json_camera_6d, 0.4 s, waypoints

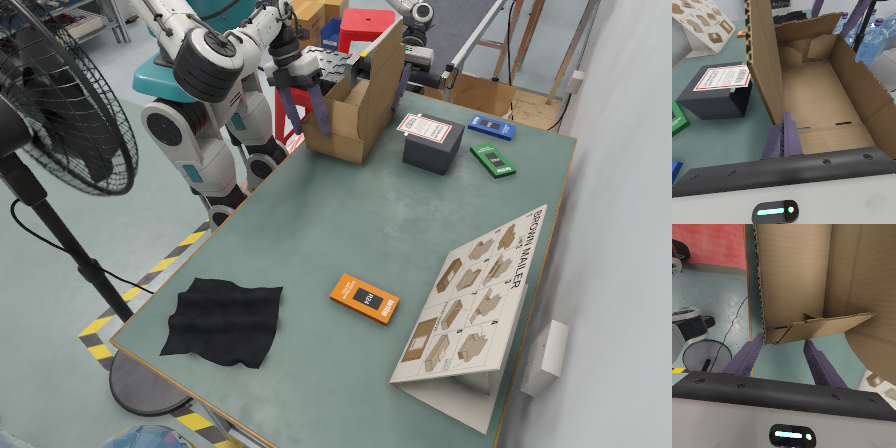R -58 -228 986, 27 78 57, 78 17 -60, 75. L 153 -322 1113, -32 95 -6, -92 -30 26, 3. Base. Camera 1390, 0 -66 -75
{"right": {"position": [-0.058, -0.228, 0.986], "rotation": [0.562, -0.607, 0.562, 0.781, 0.167, -0.602], "gripper": 0.075}, "left": {"position": [0.153, -0.322, 1.113], "rotation": [-0.228, -0.136, -0.964, -0.920, -0.295, 0.259], "gripper": 0.003}, "base": [0.000, 0.000, 0.000]}

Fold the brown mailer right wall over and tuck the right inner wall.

{"right": {"position": [-0.040, -0.246, 1.003], "rotation": [0.473, -0.662, 0.582, 0.836, 0.127, -0.535], "gripper": 0.076}, "left": {"position": [0.141, -0.310, 1.110], "rotation": [-0.241, -0.132, -0.961, -0.913, -0.305, 0.271], "gripper": 0.000}, "base": [0.000, 0.000, 0.000]}
